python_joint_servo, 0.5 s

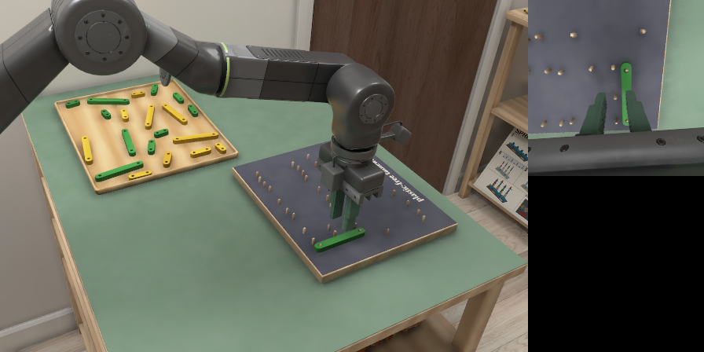R joints 46 68 34 0 78 -9, 518 -564 61, 0 0 -100, -59 -81 0, 24. Torso joints 470. Base. Camera -186 -702 654, 75 30 -59, 39 -92 3
arm.servo_j([0.798, 1.185, 0.592, -0.001, 1.366, -0.164])
arm.gripper.move(0.024)
torso.move(0.470)
base.move(0.000, 0.000, 0.000)

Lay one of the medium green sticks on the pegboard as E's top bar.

arm.servo_j([0.634, 1.006, 0.949, -0.002, 1.188, -0.328])
